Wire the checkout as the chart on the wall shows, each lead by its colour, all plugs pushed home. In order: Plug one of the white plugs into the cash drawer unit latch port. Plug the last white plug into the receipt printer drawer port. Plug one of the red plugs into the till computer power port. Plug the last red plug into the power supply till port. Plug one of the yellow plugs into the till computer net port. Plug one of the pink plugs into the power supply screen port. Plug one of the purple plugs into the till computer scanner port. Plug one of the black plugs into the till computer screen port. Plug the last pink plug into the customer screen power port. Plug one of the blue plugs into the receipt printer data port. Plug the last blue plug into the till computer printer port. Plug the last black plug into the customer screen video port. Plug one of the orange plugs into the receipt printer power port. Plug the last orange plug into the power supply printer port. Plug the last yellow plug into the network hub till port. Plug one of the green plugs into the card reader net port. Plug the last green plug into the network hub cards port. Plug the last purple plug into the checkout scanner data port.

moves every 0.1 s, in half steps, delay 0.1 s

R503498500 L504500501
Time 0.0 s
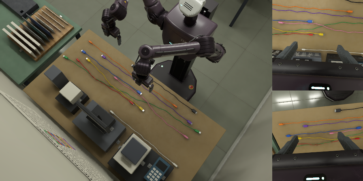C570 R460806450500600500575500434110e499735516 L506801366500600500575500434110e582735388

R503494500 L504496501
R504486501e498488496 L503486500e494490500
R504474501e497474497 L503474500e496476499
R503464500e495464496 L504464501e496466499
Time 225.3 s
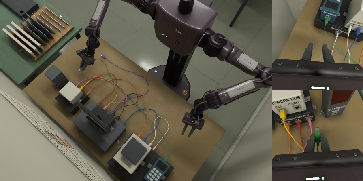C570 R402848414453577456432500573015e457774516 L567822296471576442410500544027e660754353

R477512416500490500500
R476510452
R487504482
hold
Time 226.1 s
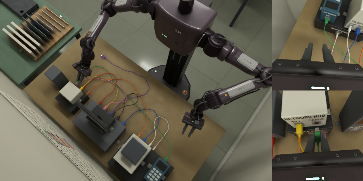C570 R398851395458577452425500566015e456790499 L567822296471576442410500544027e660754353

R500498500
R497498497
R496498495 L503498503
R493498495
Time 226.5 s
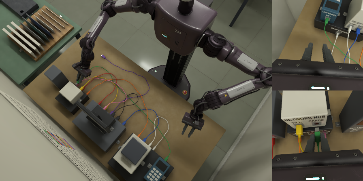C570 R397851394458577452425500566015e456790499 L567822295471576442410500544027e660754353

R493498495
R495498494
R495498494
R495498494
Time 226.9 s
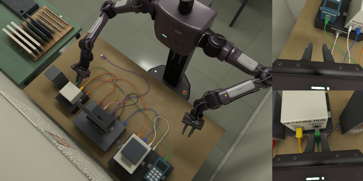C570 R396851392458577452425500566015e456791496 L567822295471576442410500544027e660754353

R495498494
R495498494
R492498494
R491498492
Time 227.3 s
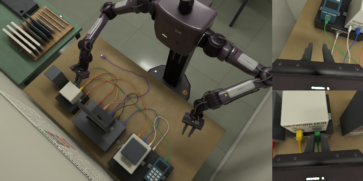C570 R395851391458577452425500566015e455791494 L567822296471576442410500544027e660754353

R491498492
R489498491
R487498488
R485498486
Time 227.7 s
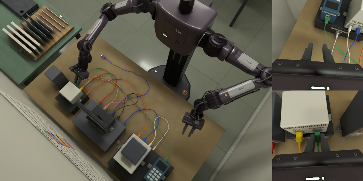C570 R394851390458578453425500566015e455792493 L567822296471576442410500544027e660754353

R484498485
R485498486
R483498483
R497502500500500500500
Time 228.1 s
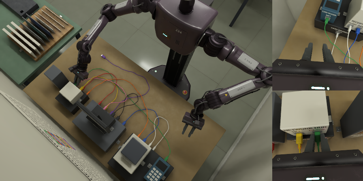C570 R393851390459578453424499566015e455792491 L567822296471576442410500544027e659754353

R497500500498500501500
R497500497
hold
hold
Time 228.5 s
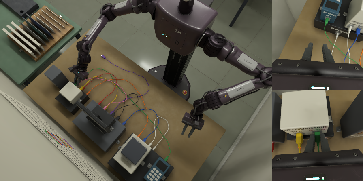C570 R393851390459578453424499565015e455792492 L567823295471576442410500544027e659754353

hold
R500500500500500500500
hold
hold
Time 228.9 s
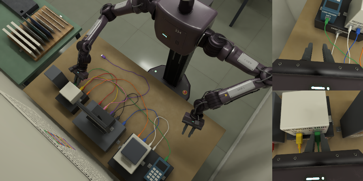C570 R393851390458578453424499565015e455792491 L567822295471576442410500544027e660754353

hold
hold
R501498502
hold
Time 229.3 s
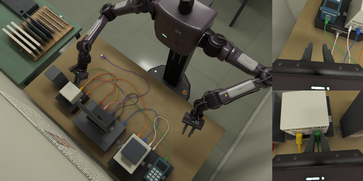C570 R393851390458578453424499565015e455792492 L567822295471576442410500544027e660754353

hold
hold
R501498502500500500512
hold
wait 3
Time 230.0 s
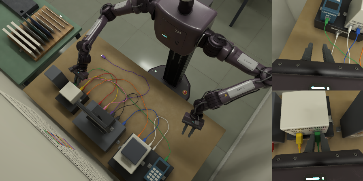C570 R393851390458578453424499565015e455791492 L567822295471576442410500544027e660754353

hold
R504492507498500501500
R517470520496500501500
R531452539497506500500
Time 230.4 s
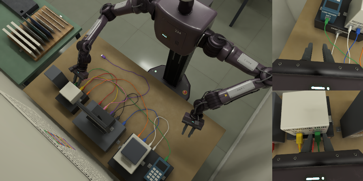C570 R393850390458578453424499565027e455791493 L567822295471576442410500544027e660754353

R548448561497518500500
R562462574498532501500
R562492574500546500500
R556516570500556500503
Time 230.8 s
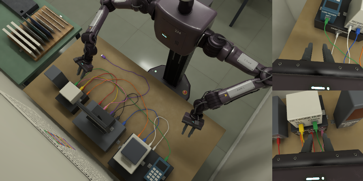C570 R403840402452576457434500575027e456783507 L567822296471576442410500544027e660754354

R551528567500558500500
R551532567500558500500
R554532567500560500500e542578484
R555530566500560500503e571616472
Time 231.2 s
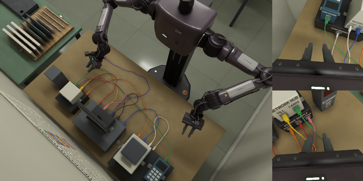C570 R415845417438576481471501596027e460786510 L567823295471576442410500544027e660754353

R556532568501558502500e607632465
R556532570501558502500e624616468
R558534572501560502500e615584476
R561534569503562500500e593552485
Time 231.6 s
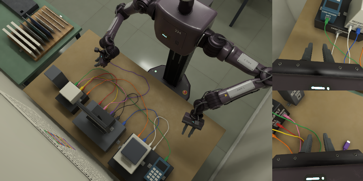C570 R426852431435576508514502599030e480810506 L567822295471576442410500544027e660754353

R561532569503560500500e577534491
R558530563502554499500
R544522547500542500500
R526514530501526502500
